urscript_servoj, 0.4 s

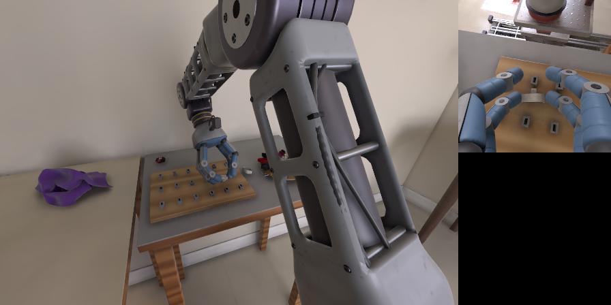R joints -8 28 91 -4 104 -95, 725 40 53, -65 -15 -75, -22 97 0, 26, tips 18 -21 146, 18 21 146, -18 22 147, -18 -25 147. Torso joints 125. Base. Head -19 28. Camera 327 160 344, 83 -29 -47, -33 -94 0
servoj([-0.1326, 0.4802, 1.5803, -0.0617, 1.8069, -1.6572])
rq_move(202)
set_thumb([0.018, -0.021, 0.146])
set_index([0.018, 0.021, 0.146])
set_middle([-0.018, 0.022, 0.147])
set_ring([-0.018, -0.025, 0.147])
set_torso([0.125])
set_base([0.000, 0.000, 0.0000])
set_head([-0.3341, 0.4887])

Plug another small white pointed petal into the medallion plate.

servoj([0.0541, 0.4317, 1.5481, 0.1179, 1.6318, -1.3551])
rq_move(213)
set_thumb([0.018, -0.020, 0.146])
set_index([0.018, 0.019, 0.146])
set_middle([-0.018, 0.018, 0.146])
set_ring([-0.018, -0.022, 0.146])
set_base([0.000, 0.000, -0.0005])
